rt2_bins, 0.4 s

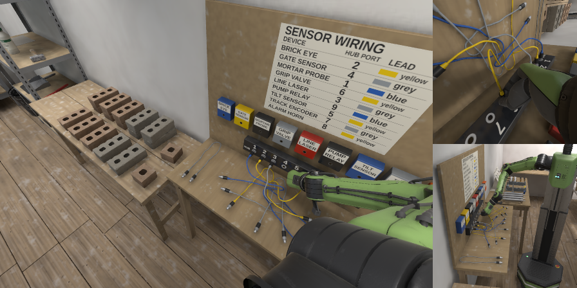R 290 -597 934, -2 -80 -60, 86 29 -42, 2, tips 14 35 124, 17 58 126, 7 45 62, -10 43 56. Base. Head -34 46. Camera 116 -43 1624, 58 -39 -72, -56 -83 0

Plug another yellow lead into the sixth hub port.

0 128 125 130 128 128 129 255 127 128 128 129 126 126 128 128 128 128 128 128 128 128 128 128 128
